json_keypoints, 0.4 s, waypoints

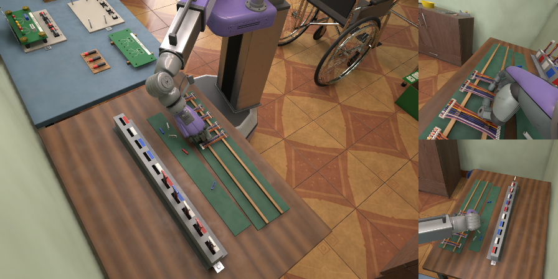R 364 570 812, -42 -6 -91, -14 99 0, 6, tips 18 30 104, 18 65 105, 6 37 87, -8 31 78, -18 33 70. Base. Camera 651 1084 1593, -30 -50 -81, -90 43 7
{"arm": {"points": [414.5, 576.7, 920.3, 366.1, 556.9, 811.5, 362.5, 582.7, 811.5], "thumb": [18.0, 29.9, 103.7], "index": [18.2, 65.4, 105.1], "middle": [6.3, 36.6, 86.8], "ring": [-8.4, 31.2, 78.3], "little": [-18.3, 32.7, 70.1]}, "base": [0.0, 0.0, 0.000]}

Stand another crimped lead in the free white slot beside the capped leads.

{"arm": {"points": [414.4, 576.7, 919.6, 365.6, 559.9, 810.9, 362.9, 579.7, 810.8], "thumb": [17.1, 34.9, 103.7], "index": [18.2, 60.4, 104.1], "middle": [5.5, 36.0, 86.0], "ring": [-8.4, 31.0, 78.1], "little": [-18.0, 32.0, 70.9]}, "base": [-0.1, 0.6, 0.000]}
